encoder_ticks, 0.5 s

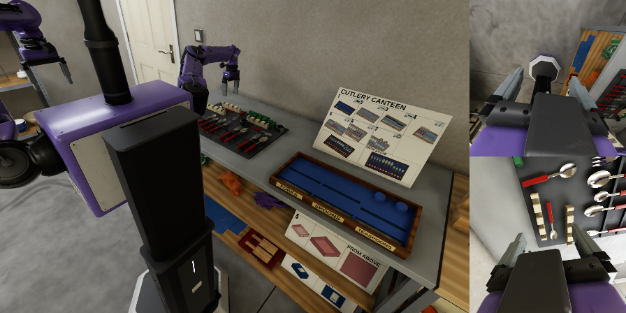R joints 107 34 -77 52 97 -103 126, 355 -744 986, 0 7 -100, -6 100 7, 94. L joints 146 2 41 71 8 -101 69, 523 39 1182, 0 0 -100, 0 -100 0, 94. Torso joints 756. Base. Camera -524 209 1486, 52 -60 -60, -74 -67 3
3269,2436,1175,2641,3151,875,3485,94,3709,2068,2516,2853,2142,900,2834,94,756,0,0,2048

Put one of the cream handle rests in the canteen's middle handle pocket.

3248,2425,1136,2648,3179,903,3478,94,3709,2069,2516,2852,2142,899,2834,94,756,0,0,2048
